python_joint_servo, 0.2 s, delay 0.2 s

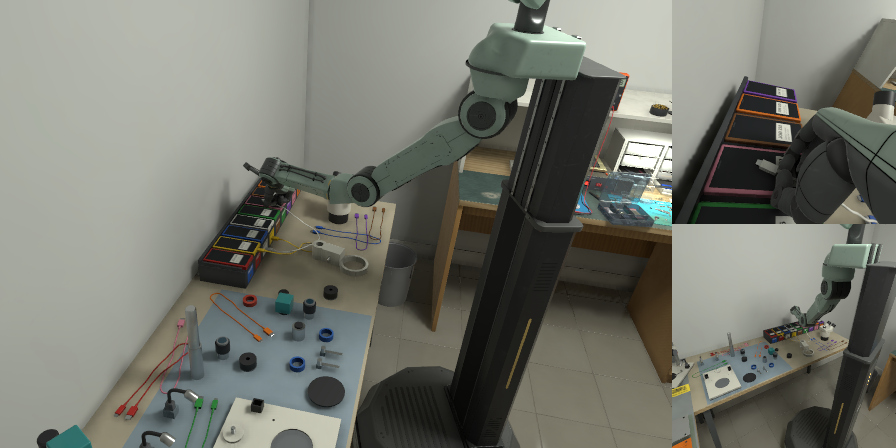R joints 35 39 49 -39 -74 104, 600 -512 833, 27 -20 -94, -59 -81 0, 0, tips 22 46 128, 25 64 131, 8 52 89, -13 49 80. Torso joints 665. Base. Camera 572 1127 1745, -11 -85 -52, -99 9 6
arm.servo_j([0.605, 0.683, 0.863, -0.687, -1.291, 1.821])
arm.gripper.move(0.000)
arm.move_thumb(0.022, 0.046, 0.128)
arm.move_index(0.025, 0.064, 0.131)
arm.move_middle(0.008, 0.052, 0.089)
arm.move_ring(-0.013, 0.049, 0.080)
torso.move(0.665)
base.move(0.000, 0.000, 0.000)

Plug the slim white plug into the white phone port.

arm.servo_j([0.605, 0.679, 0.888, -0.683, -1.308, 1.806])
arm.move_thumb(0.022, 0.050, 0.126)
arm.move_index(0.026, 0.058, 0.128)
arm.move_middle(0.008, 0.052, 0.083)
arm.move_ring(-0.013, 0.049, 0.073)
